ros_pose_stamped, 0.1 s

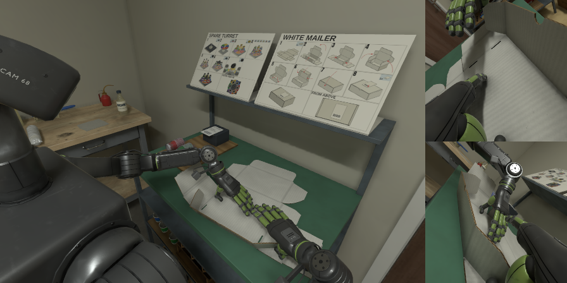R 441 -272 919, 35 32 -88, 41 80 45, 96, tips 16 17 107, 26 140 100, 4 149 106, -17 142 101, -37 122 87. L 527 -64 877, 2 5 -100, 1 100 5, 96, tips 16 -18 106, 26 -140 101, 5 -152 103, -17 -142 101, -37 -121 87. Base. Camera -4 -370 1501, 72 50 -48, 57 -82 -1
right_pose: {position: {x: 0.4414, y: -0.2716, z: 0.9187}, orientation: {x: 0.246, y: 0.938, z: 0.204, w: 0.134}}
right_gripper: {position: 0.0960}
right_thumb: {thumb_x: 0.0165, thumb_y: 0.0172, thumb_z: 0.1067}
right_index: {index_x: 0.0262, index_y: 0.1404, index_z: 0.1005}
right_middle: {middle_x: 0.0044, middle_y: 0.1494, middle_z: 0.1061}
right_ring: {ring_x: -0.0173, ring_y: 0.1416, ring_z: 0.1009}
right_little: {little_x: -0.0374, little_y: 0.1220, little_z: 0.0866}
left_pose: {position: {x: 0.5268, y: -0.0644, z: 0.8768}, orientation: {x: 0.003, y: 1.000, z: 0.024, w: 0.010}}
left_gripper: {position: 0.0960}
left_thumb: {thumb_x: 0.0164, thumb_y: -0.0184, thumb_z: 0.1059}
left_index: {index_x: 0.0265, index_y: -0.1402, index_z: 0.1005}
left_middle: {middle_x: 0.0047, middle_y: -0.1522, middle_z: 0.1035}
left_ring: {ring_x: -0.0168, ring_y: -0.1415, ring_z: 0.1007}
left_little: {little_x: -0.0375, little_y: -0.1214, little_z: 0.0870}
base: {forward: 0.0000, left: 0.0000, turn_left: 0.000}

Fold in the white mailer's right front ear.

right_pose: {position: {x: 0.4519, y: -0.2539, z: 0.9297}, orientation: {x: 0.170, y: 0.958, z: 0.207, w: 0.102}}
right_gripper: {position: 0.0959}
right_thumb: {thumb_x: 0.0162, thumb_y: 0.0180, thumb_z: 0.1065}
right_index: {index_x: 0.0265, index_y: 0.1403, index_z: 0.1005}
right_middle: {middle_x: 0.0047, middle_y: 0.1491, middle_z: 0.1063}
right_ring: {ring_x: -0.0174, ring_y: 0.1418, ring_z: 0.1007}
right_little: {little_x: -0.0373, little_y: 0.1221, little_z: 0.0866}
left_pose: {position: {x: 0.5252, y: -0.0622, z: 0.8576}, orientation: {x: 0.002, y: 0.999, z: 0.040, w: 0.001}}
left_thumb: {thumb_x: 0.0161, thumb_y: -0.0176, thumb_z: 0.1066}
left_index: {index_x: 0.0265, index_y: -0.1403, index_z: 0.1004}
left_middle: {middle_x: 0.0027, middle_y: -0.1459, middle_z: 0.1098}
left_ring: {ring_x: -0.0167, ring_y: -0.1412, ring_z: 0.1015}
base: {forward: 0.0001, left: -0.0001, turn_left: 0.000}
